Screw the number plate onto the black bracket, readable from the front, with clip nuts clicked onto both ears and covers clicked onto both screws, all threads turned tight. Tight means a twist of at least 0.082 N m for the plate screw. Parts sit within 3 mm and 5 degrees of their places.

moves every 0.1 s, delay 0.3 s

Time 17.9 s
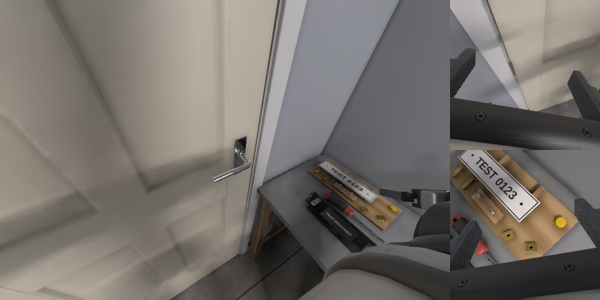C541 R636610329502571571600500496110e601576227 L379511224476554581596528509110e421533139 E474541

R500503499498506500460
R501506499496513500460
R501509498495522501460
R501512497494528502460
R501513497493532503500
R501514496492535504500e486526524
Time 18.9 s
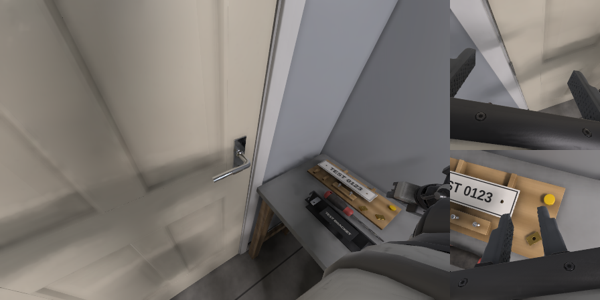C541 R637618327536581547579501439030e593587236 L379511224476554581596528509110e421533139 E474541

R496514495496536508500e518490523
R495514495498535508500e517489524
R495513496499534508500e515488521
R495512496500531508500e514488519
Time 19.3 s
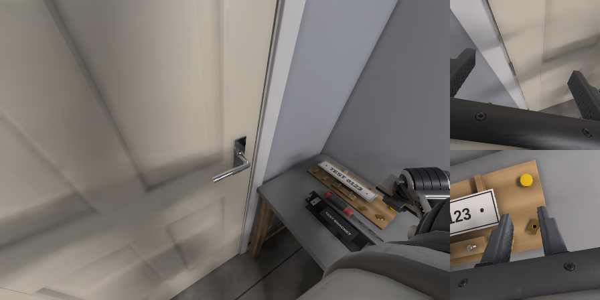C541 R636624324544588517536500407030e599586246 L379511224477554581596528509110e421534139 E474541

R496509497500525507500e511490514
R497507498500517505500e507493509
R498503499501509502500e503497504
R499501500
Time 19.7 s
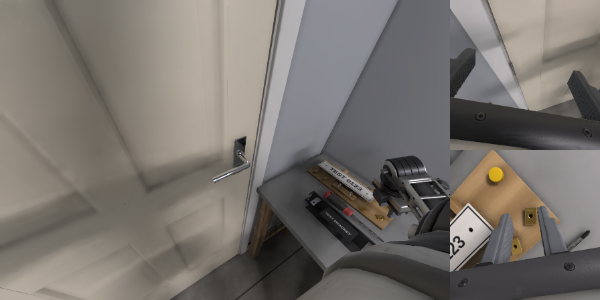C541 R634630323537593496489500401030e604581254 L379511224476554581596528509110e421534138 E474541

hold
hold
R500507500500498500500e504495498
R500513500500496500500e508491497
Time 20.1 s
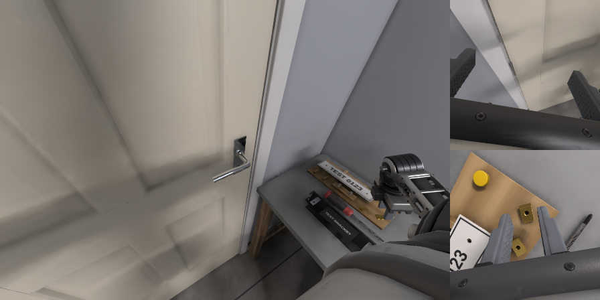C541 R633631322533594492477500403030e605580255 L379511224476554581596528509110e421533139 E474541

R500515499e508490498
R500514500e507491500
R500509500e504494501
hold
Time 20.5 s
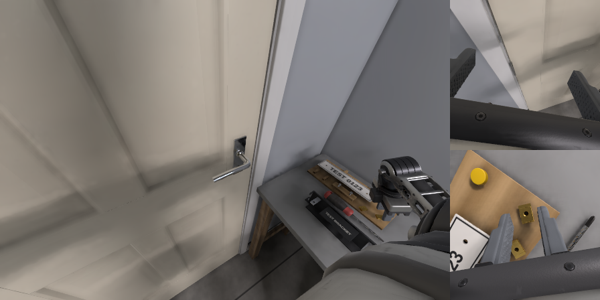C541 R633635322534594493480500402030e607577254 L379511224476554581596528509110e421533139 E474541

hold
R500500500500500500470
hold
hold
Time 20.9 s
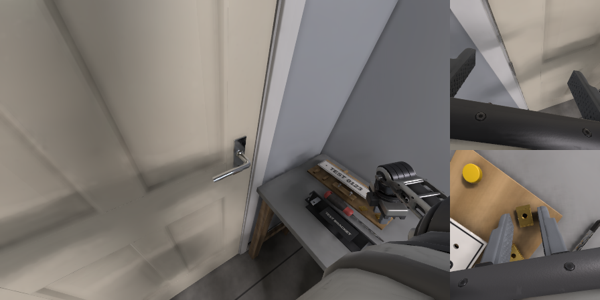C541 R633638322534594493480500402030e608576255 L379511224477554581596528509110e421534139 E474541

hold
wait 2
R499491500
R496481500500498500500
R484474501500494500500
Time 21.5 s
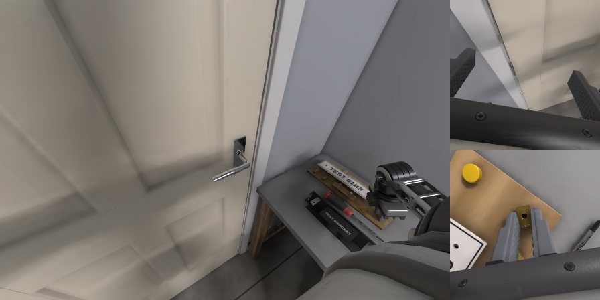C541 R633638322534594493480500402015e608576255 L379511224476554581596528509110e421534139 E474541

R471470501500490500500
R463467501500487500500e508487495
R459467501499486500500e512481499
R456469501499485501500e509485504
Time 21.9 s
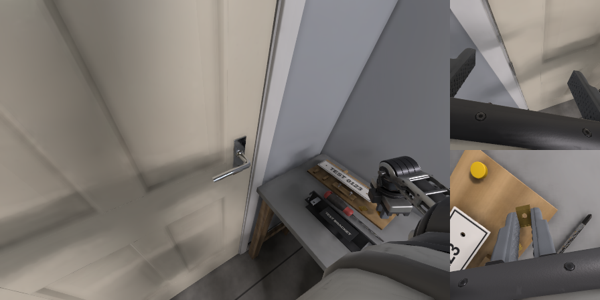C541 R628629322534594496486500401015e610574252 L379511224476554581596528509110e421534139 E474541

R454473502499485501500
R451481502500486500500
R449492502500486500500e508486521
R449506502500485501500e508483526
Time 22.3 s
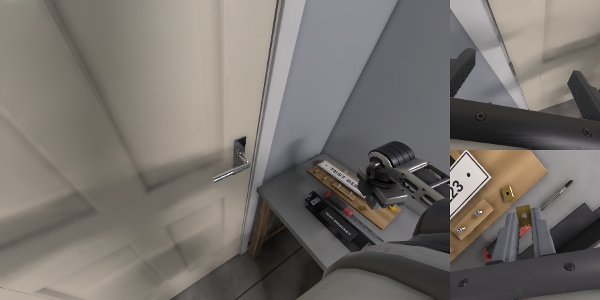C541 R610615322534594503508500400015e614568253 L379511224476554581596528509110e421534138 E474541

R449517502500485501500e503489531
R451523503500486501500e502485539
R455526502500486501500e499485542
R463525501500488501500e493498533
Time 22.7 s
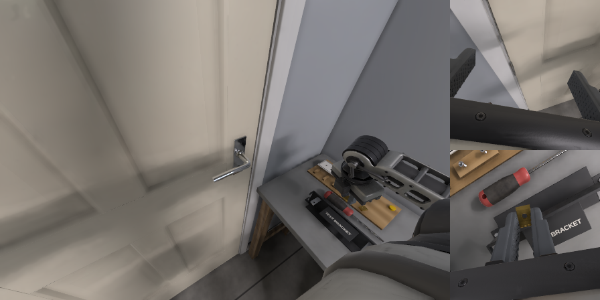C541 R588614323533594510530500405015e616563264 L379511224476554581596528509110e421534139 E474541

R470521502500491501500
R485514504500494501500
R499507506
R504503504500499500500
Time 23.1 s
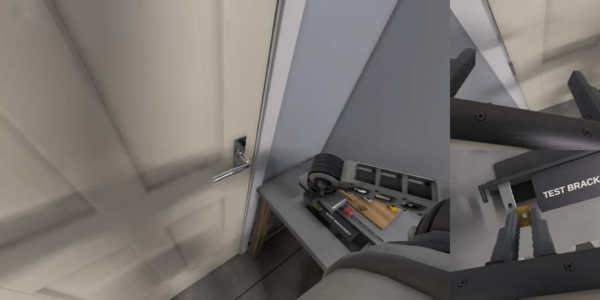C541 R570624323531594516547500412015e613561278 L379511224476554581596528509110e421533138 E474541

R502501502
hold
hold
R503500501
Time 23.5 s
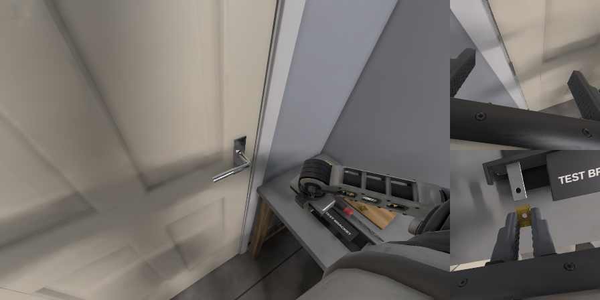C541 R568627325530594517551500414015e613562279 L379511224476554581596528509110e420533139 E474541

R505500503
R506500504
R507500504
R507500504
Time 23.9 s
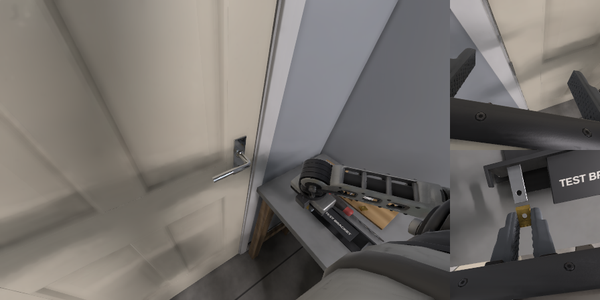C541 R569627326530594518551500414015e613561279 L379511224476554581596528509110e421533139 E474541

R506500504
hold
hold
hold
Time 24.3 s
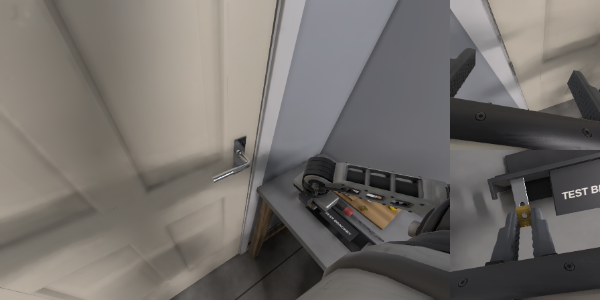C541 R572627327529594518551500414015e614559278 L379511224476554581596528509110e421533139 E474541

hold
R500500500500500500510
R500500500500500500509
hold
hold
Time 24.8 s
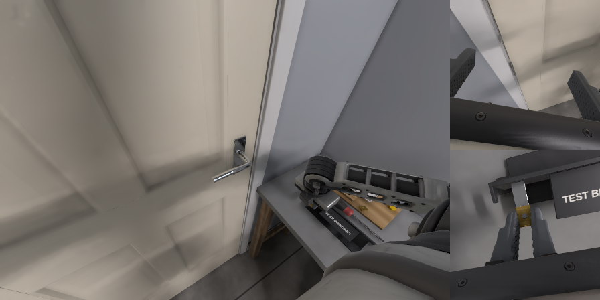C541 R573627328530594518551500414017e614559278 L379511224476554581596528509110e421533139 E474541

R500500500500500501500
R499501499498500503500
R497502498497500506500
R494503497495500509500
R492503495493500512500
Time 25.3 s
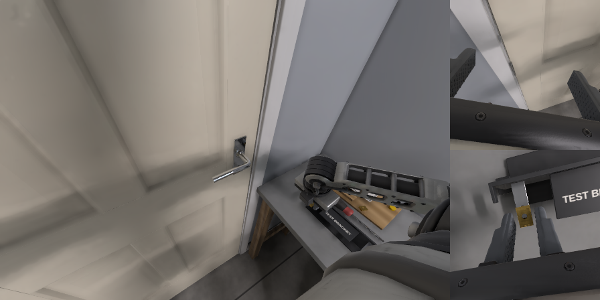C541 R573627328529594517551500414024e615559278 L379511224476554581596528509110e421533139 E474541

R492503495492500513500
R492503496492500513500
R493502497494500511500e501501495
R495502497496500508500
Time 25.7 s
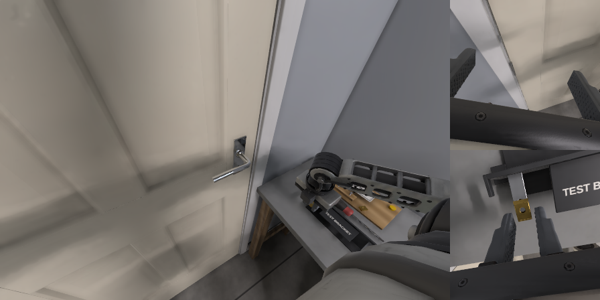C541 R570628326514599509551500414024e616559275 L379511224476554581596528509110e421533139 E474541

R498501498498500504500
hold
R500500500
R500500500500500500484
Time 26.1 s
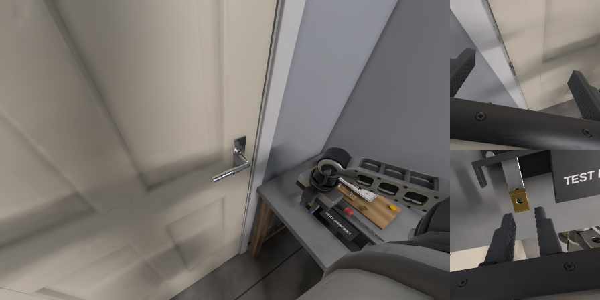C541 R567629325500600501551501414024e616559273 L379511224476554581596528509110e420533139 E474541

hold
hold
hold
R500500501
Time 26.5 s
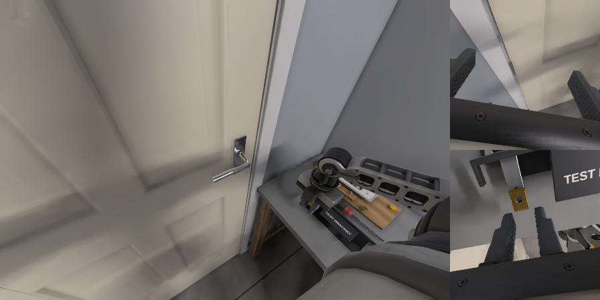C541 R567629325500600500551500414007e616559273 L379511224476554581596528509110e420533139 E474541

R505500503
R510500505
R512501506
R512500507
R515500509
